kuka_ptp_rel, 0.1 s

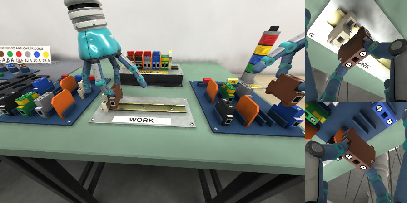R joints 105 73 -110 120 -69 52 51, 396 -232 115, -1 24 -97, -100 -6 -1, 33, tips 0 -22 122, 76 0 122, 0 24 123, -76 0 122. L joints 88 54 -91 114 -87 64 80, 403 142 67, -1 -14 -99, 100 6 -2, 33, tips 0 22 121, 75 0 122, 0 -24 122, -76 0 121. Torso joints 453. Base. Head 7 36. Camera 164 11 205, 80 10 -59, 13 -99 0

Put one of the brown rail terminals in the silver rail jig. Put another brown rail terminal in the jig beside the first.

R: PTP_REL {A1 -0.07, A2 0.11, A3 -0.01, A4 -0.02, A5 0.03, A6 -0.01, A7 -0.16}
R: GRIP(18.6)
L: PTP_REL {A1 -0.32, A2 0.22, A3 -0.18, A4 -0.03, A5 -0.26, A6 -0.18, A7 -0.28}
L: GRIP(17.8)
